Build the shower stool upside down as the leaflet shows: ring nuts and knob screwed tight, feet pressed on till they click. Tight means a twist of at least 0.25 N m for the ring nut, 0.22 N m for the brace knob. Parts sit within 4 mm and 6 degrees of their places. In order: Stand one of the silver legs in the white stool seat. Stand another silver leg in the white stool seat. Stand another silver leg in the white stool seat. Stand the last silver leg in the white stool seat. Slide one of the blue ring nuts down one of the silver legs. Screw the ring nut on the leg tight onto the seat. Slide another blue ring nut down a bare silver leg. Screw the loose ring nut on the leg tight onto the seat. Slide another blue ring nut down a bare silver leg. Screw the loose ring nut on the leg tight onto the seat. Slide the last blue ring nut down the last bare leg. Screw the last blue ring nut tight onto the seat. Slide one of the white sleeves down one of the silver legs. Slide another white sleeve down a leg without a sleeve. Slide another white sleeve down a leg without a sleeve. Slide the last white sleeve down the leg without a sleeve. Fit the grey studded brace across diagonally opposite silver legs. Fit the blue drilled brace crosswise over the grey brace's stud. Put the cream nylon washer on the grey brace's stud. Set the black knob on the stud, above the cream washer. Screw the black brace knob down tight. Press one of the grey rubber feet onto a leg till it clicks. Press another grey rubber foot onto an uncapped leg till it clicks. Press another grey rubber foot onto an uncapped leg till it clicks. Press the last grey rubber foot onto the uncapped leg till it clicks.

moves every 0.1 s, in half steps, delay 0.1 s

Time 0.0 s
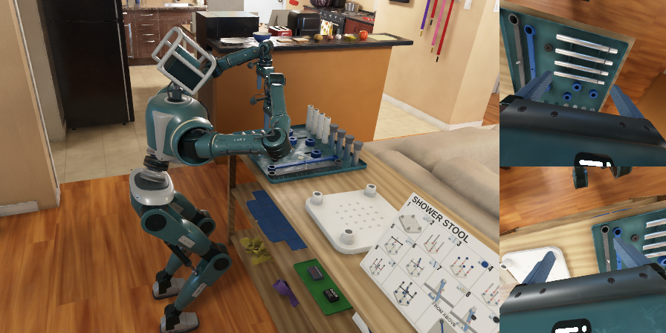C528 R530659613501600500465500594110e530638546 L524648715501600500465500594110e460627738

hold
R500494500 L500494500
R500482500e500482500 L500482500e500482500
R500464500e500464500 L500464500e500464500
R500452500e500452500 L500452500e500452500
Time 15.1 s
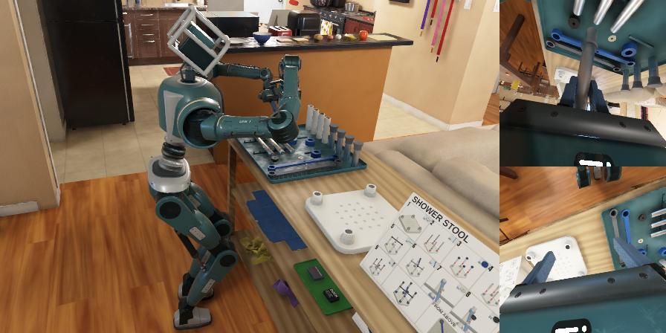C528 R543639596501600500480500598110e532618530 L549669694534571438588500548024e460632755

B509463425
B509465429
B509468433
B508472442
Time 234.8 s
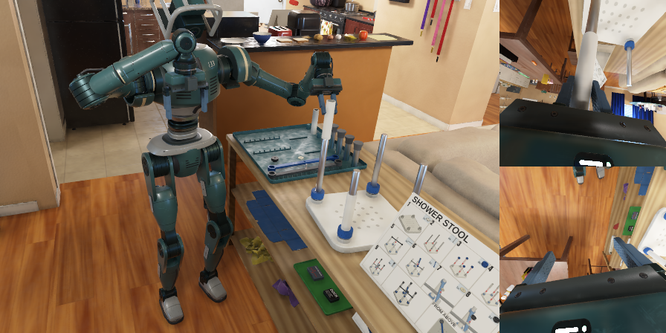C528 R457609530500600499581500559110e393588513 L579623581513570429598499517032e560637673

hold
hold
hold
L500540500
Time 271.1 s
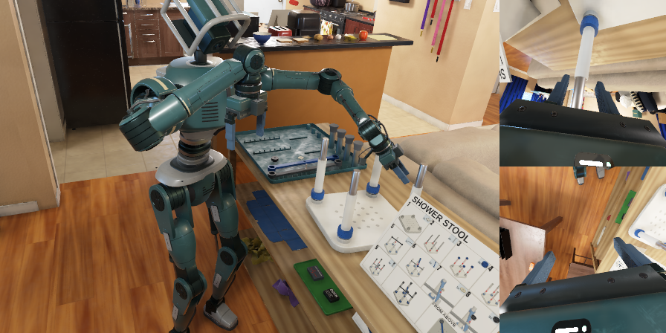C528 R503609484500600500563500577110e445588452 L644658540567571478531500595049e582601622

L451420527
L437430535e490470555
L437444535e489472548
L458466524
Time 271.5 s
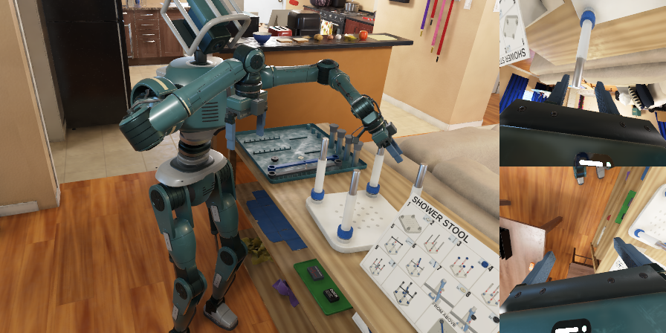C528 R503609484501600500563500577110e445588452 L635644545567571478531500595049e580597629

hold
hold
hold
hold
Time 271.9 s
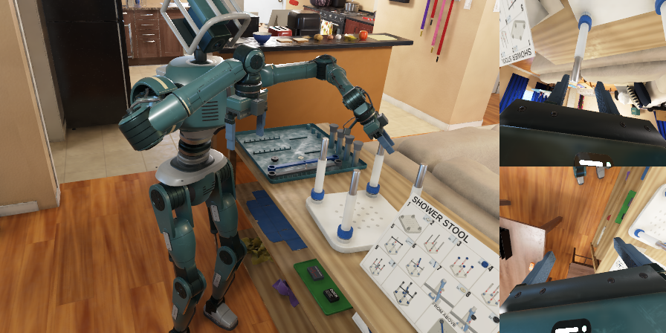C528 R503609484501600500563500577110e445588452 L629639548567571479531500595049e579595634

L498500501
B498501500
B492505500
B483510500
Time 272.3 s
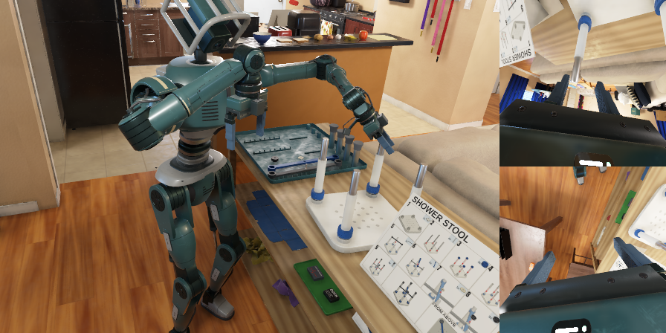C528 R503609485500600500563500577110e445588453 L629640548567571479530500595049e579595635

B473516500
B464520500
B456525500
B450528501
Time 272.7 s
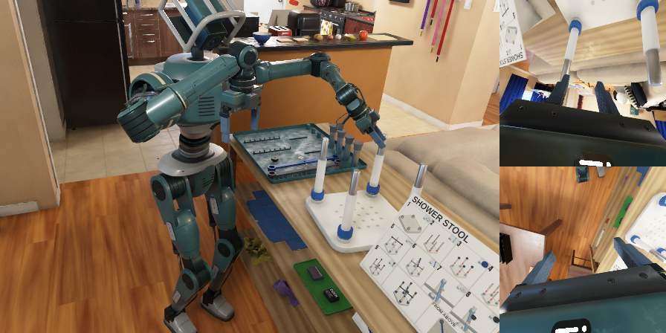C528 R498609497500600500563500577110e441588462 L624640561567571479530500595049e575595644

B445531501
B442533501
B439536500
B439536500
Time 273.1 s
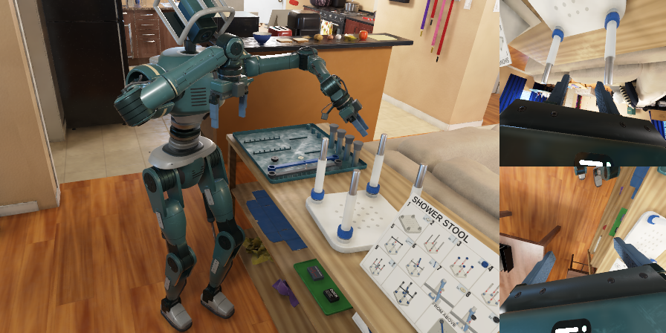C528 R489609522500600500563500577110e432588486 L615640586567571479530500595049e566595668

B440535500
B440534501
B444532501
B449529501
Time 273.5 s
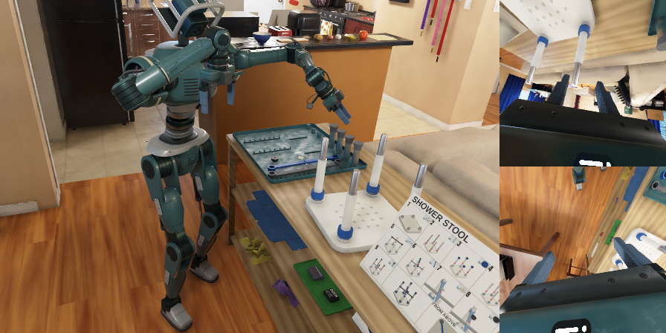C528 R478609550501600499563500578110e422588513 L604639613567571479530500595049e555595696

B455526500
B463521500
B472516500
B480511500
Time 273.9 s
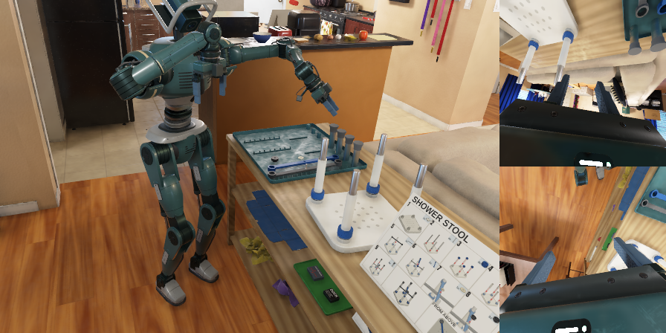C528 R471609569501600499563500578110e414588534 L597639633567571479530500595049e547595717

B489506500
hold
hold
hold
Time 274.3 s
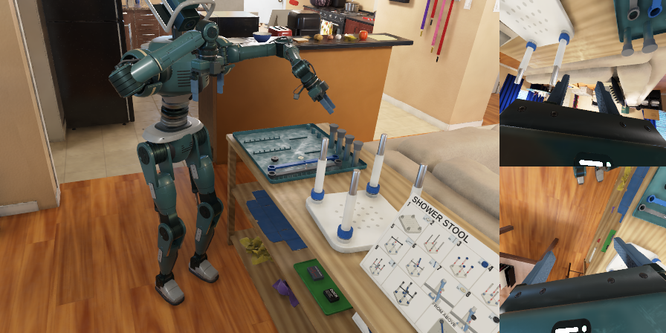C528 R469609573501600499563500578110e411588540 L595639637567571479530500595049e545595723

hold
hold
hold
hold
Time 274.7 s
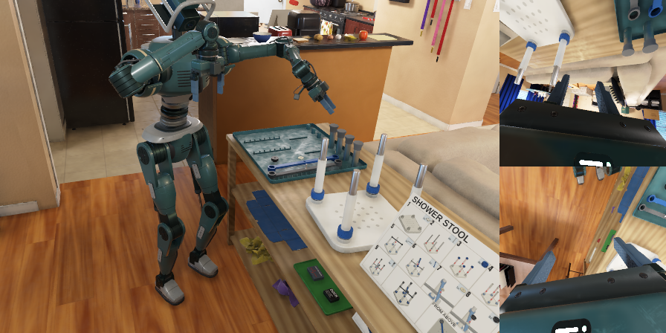C528 R469609573501600499563500578110e411588540 L595639637567571479530500595049e545595722

L472540494499490512495
L445582490498480523500
L433602487499476530500
L435600486499474530500e509526453
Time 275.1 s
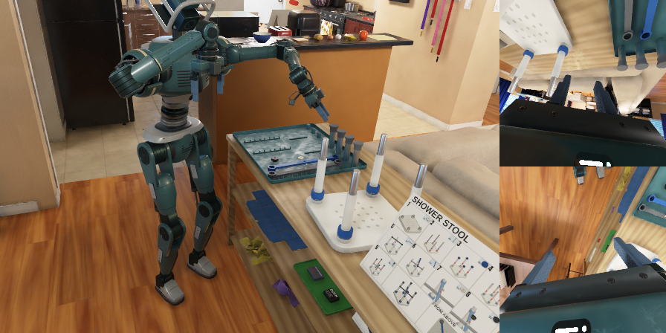C528 R469609573501600499563500578110e411588540 L588650635561578484521503598044e546597719

L436602490500474531500e508528453
L439602495500474531500e505534461
L451600505500474531500e502540477
L463596516498474530500e500540487
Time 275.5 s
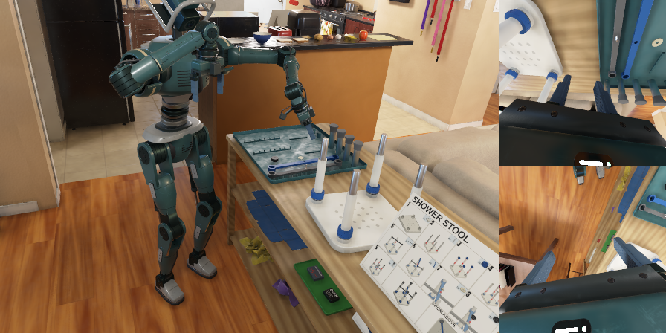C528 R469609573501600499563500578110e411587540 L575672634544589494502506600044e547603711

L490586537498474530500
L511584557499474532500
L530578572499474532500
L536574576499476530500
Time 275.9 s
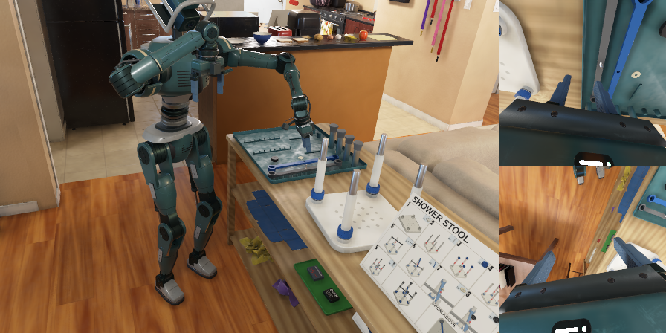C528 R469609573501600499563500578110e411588540 L574690642524597500482505598044e547611711

L539572577498476528500
L536566571498478526500
L524542546499484516500
L508516516501494506500
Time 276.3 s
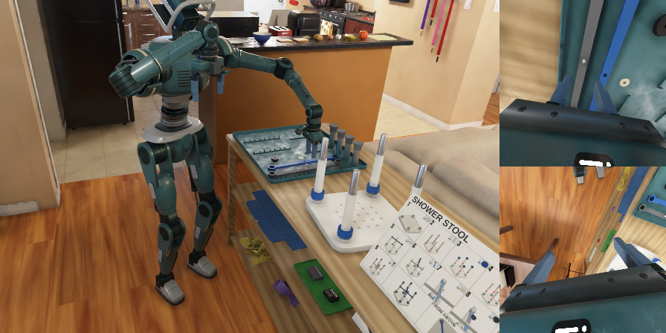C528 R469609573501600499563500578110e411588540 L583705658503600501464500593044e545619716

L500500500
hold
hold
hold
L502522490500502500500e502506481
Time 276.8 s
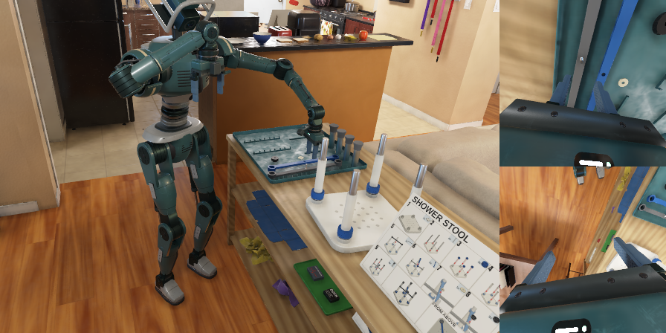C528 R469609573501600499563500578110e411588540 L583705658503600501464500593044e545619716

L504546482499504498500e501518466
L503568485
L502572495
L498560501
